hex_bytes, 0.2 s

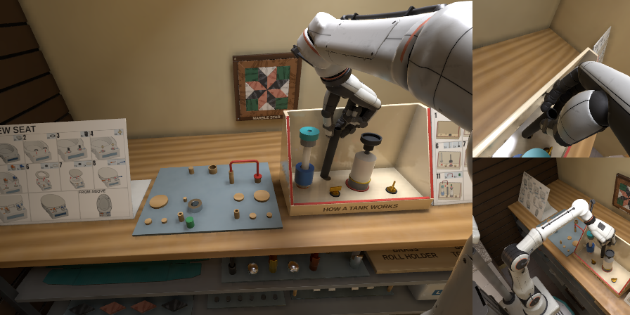R 272 325 620, -7 99 14, 95 2 33, 12, tips 21 49 176, 34 80 177, 8 85 176, -14 61 79, -31 60 72. Base. Camera 531, -3 54 84, 100 5 0

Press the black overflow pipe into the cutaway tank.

7F98017E5800800800FFF800800800800800800800800800800800800800800800800800800
